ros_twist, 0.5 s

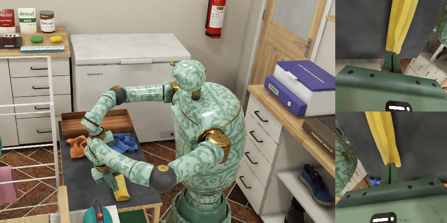R 496 -17 66, -34 -1 -94, 94 1 -34, 2. L 498 187 66, -35 0 -94, -94 0 35, 2. Base. Camera 712 1371 1132, -28 -82 -50, -96 28 8

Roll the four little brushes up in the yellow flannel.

right_twist: {linear: {x: 0.028, y: 0.000, z: -0.045}, angular: {x: -0.01, y: 0.19, z: 0.00}}
right_gripper: {position: 0.002}
left_twist: {linear: {x: 0.028, y: -0.001, z: -0.043}, angular: {x: 0.00, y: 0.18, z: 0.00}}
left_gripper: {position: 0.000}
cmd_vel: {linear: {x: 0.000, y: 0.000}, angular: {z: 0.000}}
